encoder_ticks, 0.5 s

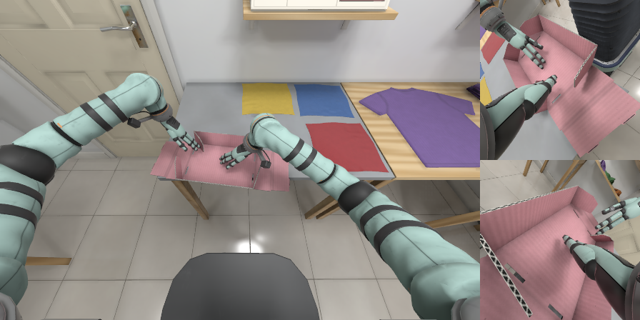R joints 55 23 -40 96 82 -101 7, 492 -14 771, 7 -23 -97, 16 96 -22, 25, tips 47 87 63, 23 121 81, 4 129 85. L joints 69 55 -51 85 117 -105 -22, 549 243 824, 5 44 -90, 9 89 44, 25, tips 47 -87 62, 22 -120 81, 4 -129 86. Torso joints 177. Base. Head 0 45. Camera 181 1 1280, 54 0 -84, 0 -100 0
2672,2310,1588,3135,2983,897,2132,25,47,87,63,23,121,81,4,129,85,2832,2669,1466,3018,3379,857,1797,25,47,-87,62,22,-120,81,4,-129,86,177,0,0,2048,2049,2561

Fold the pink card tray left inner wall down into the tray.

2682,2306,1575,3119,2988,878,2140,10,47,87,63,23,121,81,8,117,97,2803,2711,1506,2971,3417,858,1700,25,47,-87,63,22,-121,81,4,-131,83,177,0,0,2048,2049,2561
